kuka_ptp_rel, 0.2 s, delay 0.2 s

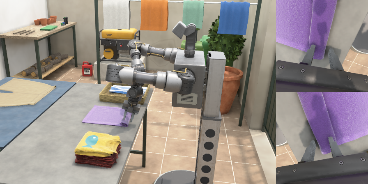R joints 99 10 -116 125 -67 -20 113, 433 -96 40, 25 5 -97, 97 -1 25, 38. L joints 98 10 -115 129 -70 -22 117, 415 95 39, 25 -5 -97, -97 -1 -25, 38. Torso joints 687. Base. Camera 62 1799 923, 16 -92 -37, -98 -17 1

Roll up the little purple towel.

R: PTP_REL {A1 -0.49, A2 -0.10, A3 -0.20, A4 -0.33, A5 0.09, A6 -0.44, A7 -0.23}
L: PTP_REL {A1 -0.53, A2 0.17, A3 -0.26, A4 -0.39, A5 0.18, A6 -0.52, A7 -0.57}
